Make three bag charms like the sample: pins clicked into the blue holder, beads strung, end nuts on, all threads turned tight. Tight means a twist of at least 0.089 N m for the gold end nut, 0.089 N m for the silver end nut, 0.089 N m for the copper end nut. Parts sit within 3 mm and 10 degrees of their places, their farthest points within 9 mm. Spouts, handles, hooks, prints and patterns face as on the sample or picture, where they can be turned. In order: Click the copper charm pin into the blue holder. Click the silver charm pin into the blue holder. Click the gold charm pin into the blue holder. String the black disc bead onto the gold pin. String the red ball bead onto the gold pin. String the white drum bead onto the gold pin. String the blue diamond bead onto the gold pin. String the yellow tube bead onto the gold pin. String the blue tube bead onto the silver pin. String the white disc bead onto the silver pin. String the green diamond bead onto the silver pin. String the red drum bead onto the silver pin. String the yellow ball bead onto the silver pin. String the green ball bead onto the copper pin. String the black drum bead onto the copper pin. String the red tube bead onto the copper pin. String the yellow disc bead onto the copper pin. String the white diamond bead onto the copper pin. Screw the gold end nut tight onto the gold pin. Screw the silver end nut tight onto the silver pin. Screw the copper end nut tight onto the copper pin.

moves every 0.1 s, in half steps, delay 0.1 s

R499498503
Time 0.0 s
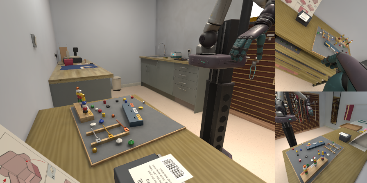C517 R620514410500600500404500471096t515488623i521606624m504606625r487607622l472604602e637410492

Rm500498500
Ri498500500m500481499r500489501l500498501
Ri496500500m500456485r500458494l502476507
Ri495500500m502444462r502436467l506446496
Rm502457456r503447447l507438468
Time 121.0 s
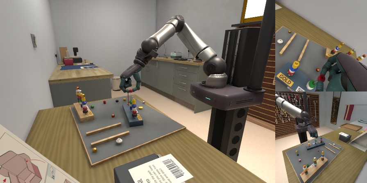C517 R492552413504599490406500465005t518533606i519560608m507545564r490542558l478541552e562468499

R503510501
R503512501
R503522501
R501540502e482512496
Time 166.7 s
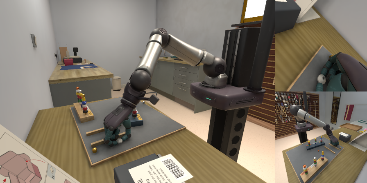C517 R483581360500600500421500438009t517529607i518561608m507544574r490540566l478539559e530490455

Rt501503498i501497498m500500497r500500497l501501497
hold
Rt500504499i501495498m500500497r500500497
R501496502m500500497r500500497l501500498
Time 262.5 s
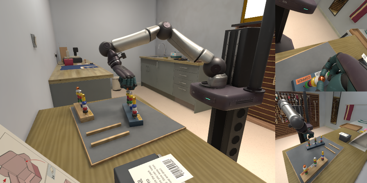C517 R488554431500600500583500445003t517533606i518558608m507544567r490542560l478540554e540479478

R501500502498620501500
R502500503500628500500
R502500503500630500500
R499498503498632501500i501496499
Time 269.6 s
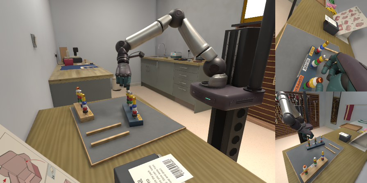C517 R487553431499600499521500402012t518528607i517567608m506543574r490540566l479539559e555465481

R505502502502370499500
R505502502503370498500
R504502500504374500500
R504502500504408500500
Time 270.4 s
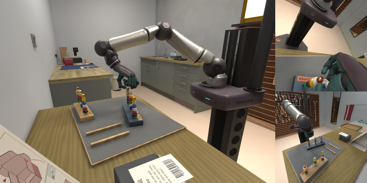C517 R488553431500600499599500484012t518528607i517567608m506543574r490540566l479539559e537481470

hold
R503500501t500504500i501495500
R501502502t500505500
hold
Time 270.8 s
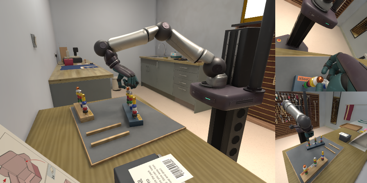C517 R488553431500600500599500484011t518529607i517566608m506543574r490540566l479539559e536481469

Ri500495500
Ri500495500
R503498501500508500500t500501500i500495500
R503500501500544500500t500498500i500499500
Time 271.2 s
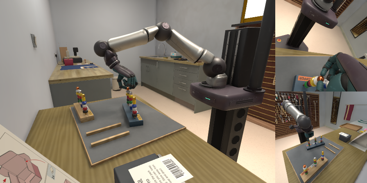C517 R488553431500600500599500484004t518533607i518560608m506543574r490540566l479539559e536481469

R503500501501586502500t501507495i502492495m500500499r500500499l500500499
R501500502500616500500t502517490i503484489m500500497r500500497l501500497
R501498502498628501500t503523486i504479485
R499498503498630501500i504480485m500500497r500500497
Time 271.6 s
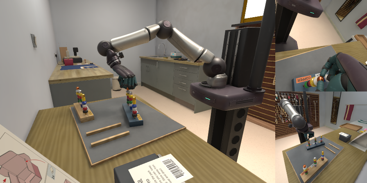C517 R488554431500600501585501447002t518534605i519558607m506543573r490540565l479539558e540477475

R499498503498632501500t503523485i503478484m500500497r500500497l501500497
R499498503498632501500t503524485m500500497
R501498502498632501500m500500497r500500497e595422490
R502500503498630501500i505477483m501500497r500500497l500500498
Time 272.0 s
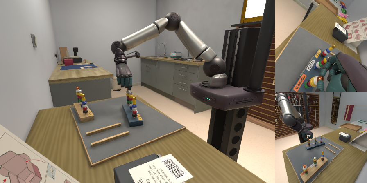C517 R487553431500600500522500402001t518534606i519558608m506543569r491540561l480539555e554466481

R502500503500630500500
R503500505500630500500t504523484m500500497r499501498l500501498
R503500505501628502500
R503500505501610502500
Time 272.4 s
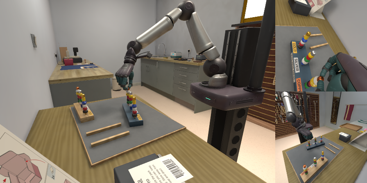C517 R487553431501600500447501416001t517534606i518558608m507544566r491540558l479539553e570453474

R504500503501590502500m500501498r500501499l500501499
R503500501501574502500
R503500501501568502500e530488419
R503500501501564502500m500501500r500501499l500501499
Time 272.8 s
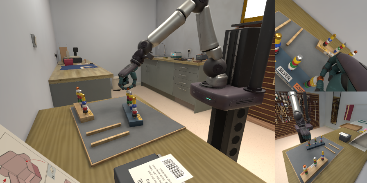C517 R487553432501600500408501461002t519534606i518558608m506544563r490541557l479541552e579447459

R503500501501562502500e522498417
R503500501501560502500
R503500501501560502500e517508420
R503500501502568499500
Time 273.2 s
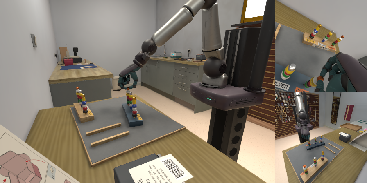C517 R488553432500600499400500498002t519534606i518558608m506545563r490542556l478542551e583447445

R503500501502578499500e509520410
R503500501503588501500
R503500501503600501500
R504500503503614501500
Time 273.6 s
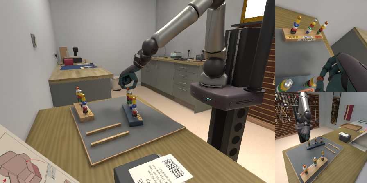C517 R488553432501600499409501541002t519534607i518558608m506545563r490542556l478542551e585450430

R503500501502626499500
R504500500502630499500
R503500498502630499500
R504500500502630499500
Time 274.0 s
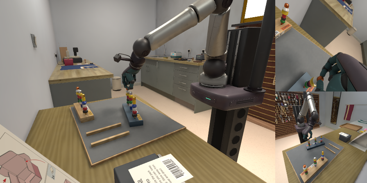C517 R488553432499600499459501591002t519534607i518558608m506545563r490542556l478542551e580459413

R504500500501630497500
R503500498501630497500
R503500498498630497500
R502500499499626498500
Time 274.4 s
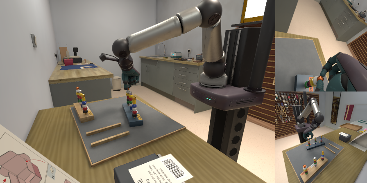C517 R488553431499600500535500594002t519534607i518558608m506545563r490542556l478542551e566473405

R503500501498590497500
R503500501498548497500
hold
R503500501499504498500
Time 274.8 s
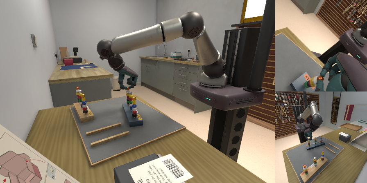C517 R488553431499600500581500559002t519534607i518558608m506545563r490542556l478542551e553482408

hold
hold
R501498502t501519489i504481486r500501500
Rt500508496i501492495
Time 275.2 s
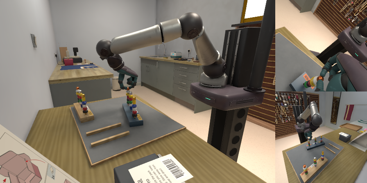C517 R488553431500600500582500557002t519534607i518558609m506545563r490542556l478542551e553482408

R501496502t500499500i500501500r500499500
R502496503500492500500t500497500i499503500r500499500
R502496503500456500500t500495501i499505500
R502498503498414501500t500492501i499509499m500499505r500498502l500499501
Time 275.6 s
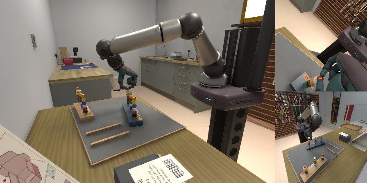C517 R488553431500600500582500558004t518533607i518559609m506545563r490542556l478542551e553482408

R504498503500384500500t499495500i499506499m500498507r500499506l500498505
R503498505501372502500t499498499m500498507l500498504
R501498506501370502500m500500506r500500504l501499506
R501498506501368502500i500499500m500500504r500500502
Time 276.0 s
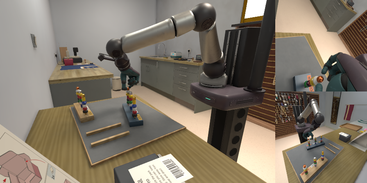C517 R488553431500600499536500593013t518527607i517567608m506543569r490540561l478540554e565473405

R500498504502368499500t500501500m500500503r500500502l501500504
R501498502503368501500m500500502r500500502l500500502
R499498503501370502500r500500502
R501500502499372503500r500500502l500500501
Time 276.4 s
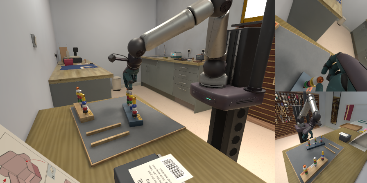C517 R488553432501600500459500591012t517528606i517566608m506543573r490540564l479539559e580460412

R501500502498382501500
R501500502500394500500
R498498501501406502500
R499496503499420503500
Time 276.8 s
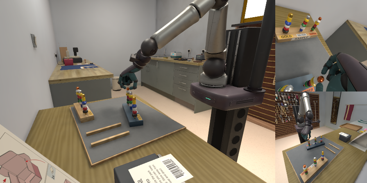C517 R488554432501600500409501541012t517528607i517566608m506543574r490540566l479539560e585450429

R499494503499430503500e489484591
R502496503498438501500
R501496502498440501500e483496580
R501498502498438501500
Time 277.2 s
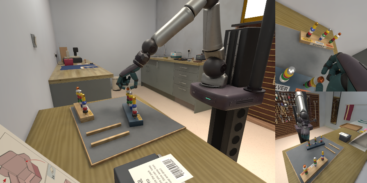C517 R488553432501600500400501497012t517528607i517566608m506543574r490540566l479539560e583447445

R501496502498436501500e478504579
R501498502500434500500
R500496500498430501500e470514569
R499498498498412501500
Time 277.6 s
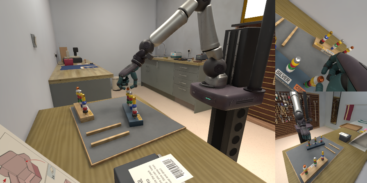C517 R487553432501600500408501461012t517528607i517566608m506543574r490540566l479539560e580447459

R499498498498392501500
R500498500498376501500
R501498502498370501500
R503498501498370501500
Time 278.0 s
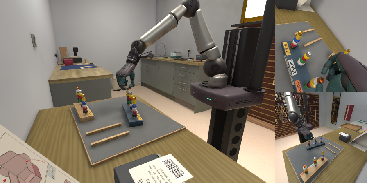C517 R487553431500600500446501416012t517528607i517566608m506543574r490540566l479539560e570453473

R504500500500370500500
R505502502502370499500
R505502502502370499500
R505502502502370499500
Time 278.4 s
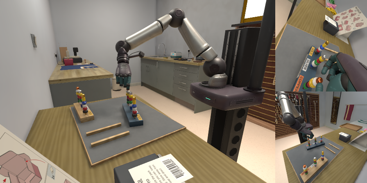C517 R487553431499600499521500402012t517528607i517566608m506543574r490540566l479539560e555464480

R505502502502368499500
R504502500502368499500
R504502500504374500500
R504502500504410500500
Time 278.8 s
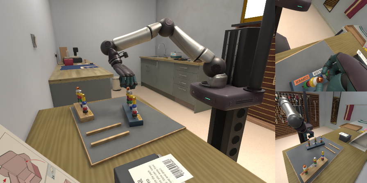C517 R488553431499600498585500447012t517528607i517566608m506543574r490540566l479539560e541477475

R504500500504452500500
hold
hold
R501500502
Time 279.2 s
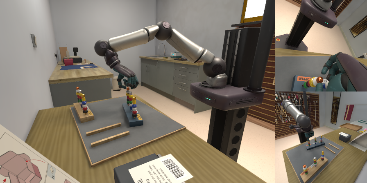C517 R488553431500600499599500484012t517528607i517566608m506543574r490540566l479539560e537480469

Rt500504500i501495500
R501502502t500505500
R501502502i501495500
Ri500495500
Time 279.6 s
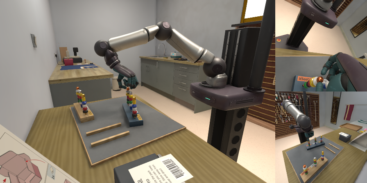C517 R488553431500600500599500484007t517531607i518563608m506543574r490540566l479539560e537480469

R501500502t500499500i500495500
Rt500496500i500495500
R501500502500504500500t500501498i500497498
R501500502500538500500t501512494i502489493m500500498r500500498l500500498
